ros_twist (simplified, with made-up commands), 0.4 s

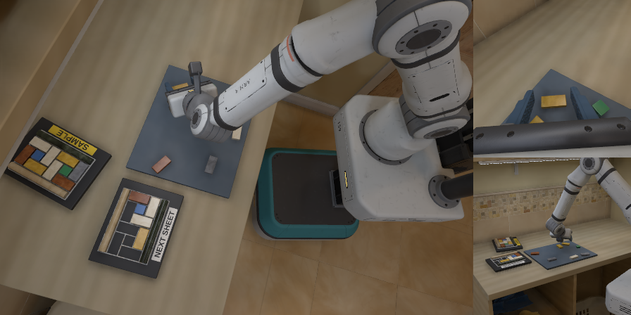R 620 -110 52, 32 -74 -59, -92 -39 0, 57. Camera 592 313 733, -16 -32 -94, -99 1 16

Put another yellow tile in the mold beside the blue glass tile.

twist: {linear: {x: 0.002, y: -0.009, z: -0.036}, angular: {x: 0.00, y: 0.00, z: 0.00}}
gripper: {position: 0.057}
